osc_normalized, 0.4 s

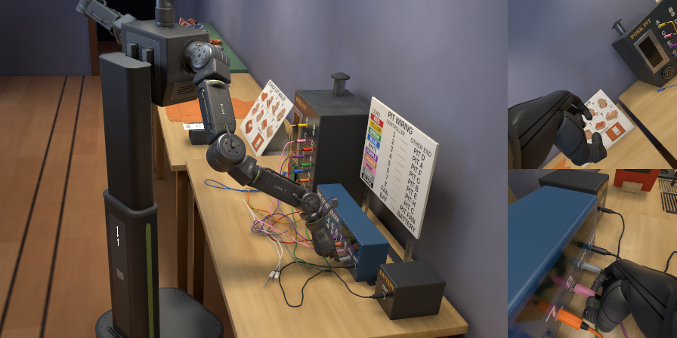R 223 -657 38, 61 4 -80, -46 -79 -39, 1, tips 13 31 89, 15 50 91, 5 38 53, -8 35 48, -18 35 42. L 398 299 354, 29 -17 -94, -81 47 -34, 13, tips 14 -22 90, 14 -58 92, 5 -37 62, -8 -34 55, -18 -33 50. Base. Camera -1004 -1519 994, 64 65 -42, 73 -68 5

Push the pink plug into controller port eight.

[0.009, -0.025, -0.005, -0.273, 0.168, -0.031, 1.00, 0.000, 0.000, 0.000, 0.000, 0.000, 0.000, 0.000, 0.000, 0.000, -0.006, 0.010, -0.011, 0.000, 0.000, 0.000, 0.000, 0.000, 0.000, 0.000, 0.000, 0.000, 0.67, 0.000, 0.000, 0.000, 0.000, 0.000, 0.000, 0.000, 0.000, 0.000, 0.000, 0.000, 0.000, 0.000, 0.000, 0.000, 0.000, 0.000, 0.000]
